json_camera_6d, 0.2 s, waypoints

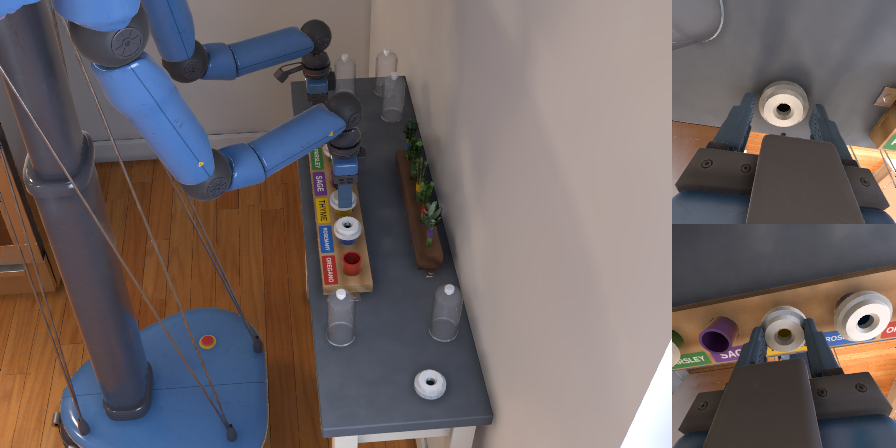R 17 -65 1801, 1 71 71, 9 70 -70, 45. L -48 -275 2079, 0 71 70, 9 70 -71, 66. Base. Camera 2147, 0 -71 -71
{"right": {"position": [0.017, -0.065, 1.801], "rotation": [0.996, -0.069, 0.060, 0.091, 0.704, -0.704], "gripper": 0.045}, "left": {"position": [-0.048, -0.275, 2.079], "rotation": [0.996, -0.065, 0.067, 0.093, 0.701, -0.707], "gripper": 0.066}, "base": [0.000, 0.000, 0.000]}

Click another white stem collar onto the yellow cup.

{"right": {"position": [0.017, -0.064, 1.801], "rotation": [0.996, -0.069, 0.060, 0.091, 0.704, -0.704], "gripper": 0.066}, "left": {"position": [-0.047, -0.275, 2.079], "rotation": [0.996, -0.065, 0.067, 0.093, 0.701, -0.707], "gripper": 0.038}, "base": [0.000, 0.000, 0.000]}
